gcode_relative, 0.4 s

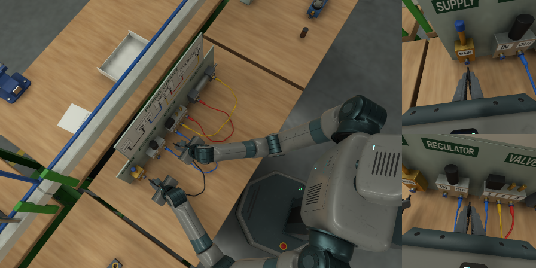R 691 -37 103, 62 -13 -77, -20 -98 0, 11. L 738 172 73, 63 -13 -76, -20 -98 0, 10. Base. Camera 397 246 1467, 15 -27 -95, -93 -37 -4

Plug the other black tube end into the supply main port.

T1 G91 G1 X0.3 Y-0.2 Z-0.1 A0.0 B0.0 C0.0 S0.0
T2 G91 G1 X9.2 Y-1.7 Z-0.4 A0.0 B0.0 C0.0 S0.2
